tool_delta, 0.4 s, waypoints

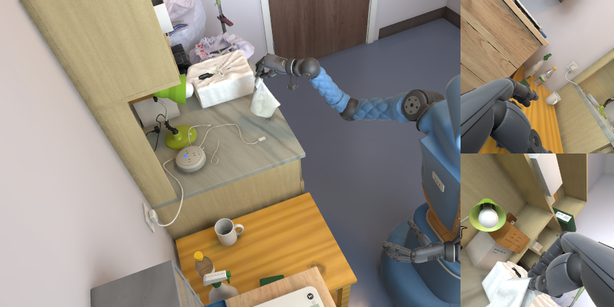R -57 929 1226, -58 73 36, -62 -69 38, 0, tips 16 41 124, 24 52 125, 6 52 125, -13 48 121. L 342 1209 621, -57 13 81, 80 -12 58, 96, tips 17 13 122, 29 -106 124, 6 -107 125, -18 -107 121. Camera 1914, -14 74 66, 98 19 0

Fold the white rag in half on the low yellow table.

R452548533498482518500t504524490i499485494m500494496r500500500 L500500500
